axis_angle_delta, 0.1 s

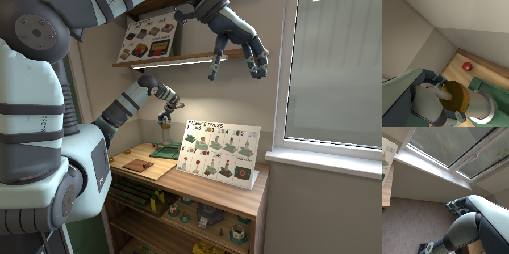R 474 -208 511, 0 0 -100, 100 0 0, 81, tips 13 -10 103, 18 89 104, 3 90 105, -11 90 102. L 382 575 218, 0 -1 -100, 67 -74 0, 54, tips 13 -6 104, 20 -73 105, 5 -72 105, -9 -34 55. Base. Camera 297 -560 507, 21 94 -26, 97 -23 -5

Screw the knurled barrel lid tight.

right position: 0.0 0.0 0.0
left position: -0.1 0.0 0.0; rotation: 0.01 -0.31 -0.95 1.5; gripper: 3.9; thumb: 0.0 -0.3 0.0; index: -0.1 0.2 0.0; middle: 0.0 0.4 0.0; ring: 0.0 0.0 -0.1
base: 0.0 0.0 0.0
